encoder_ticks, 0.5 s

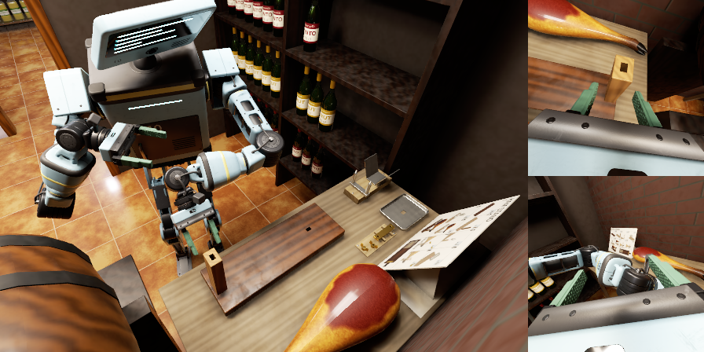R joints 60 24 -23 142 -116 69 14, 380 -18 441, 38 91 -16, 92 -39 -3, 110. L joints 91 17 -84 102 25 -99 -86, 569 56 207, 72 19 -66, 27 -96 3, 62. Torso joints 468. Base. Camera 1055 61 942, -67 23 -70, 32 95 1
2735,2315,1783,3658,723,2829,2205,110,3083,2237,1093,3203,2334,926,1072,62,468,0,0,2048

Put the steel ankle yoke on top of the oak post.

2736,2315,1783,3658,723,2830,2205,110,3092,2237,1102,3229,2346,896,1076,62,468,0,0,2048
